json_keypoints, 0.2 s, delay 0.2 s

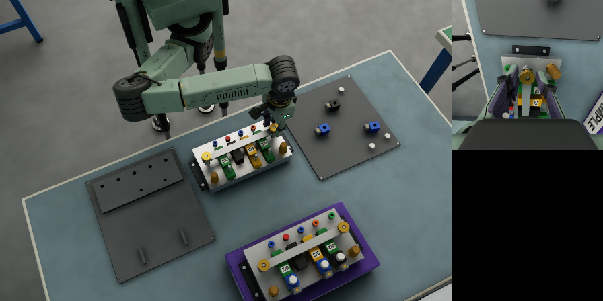R 582 109 94, 0 0 -100, 100 5 0, 34. Base. Camera 1079 -246 1149, -41 17 -90, 41 91 -2
{"arm": {"points": [582.4, 109.1, 213.6, 555.5, 107.8, 93.6, 609.4, 110.5, 93.7]}, "base": [0.0, 0.0, 0.000]}

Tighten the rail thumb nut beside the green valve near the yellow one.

{"arm": {"points": [582.2, 109.1, 214.0, 565.2, 88.3, 94.0, 599.3, 130.3, 94.1]}, "base": [-0.1, 0.0, 0.000]}
